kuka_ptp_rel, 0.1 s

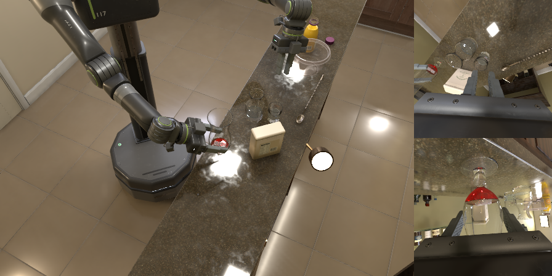R joints 60 -14 28 59 -59 -78, 662 202 1094, 12 87 -47, -99 14 0, 73. L joints 19 67 94 80 -91 12, 512 481 1179, 27 -24 -93, 3 97 -24, 21. Torso joints 904. Camera 1311 -35 2038, -57 17 -80, 31 95 -2

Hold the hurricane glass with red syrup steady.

R: GRIP(70.0)
L: PTP_REL {A1 0.04, A2 0.61, A3 1.15, A4 1.33, A5 -1.33, A6 4.68}
L: GRIP(32.2)
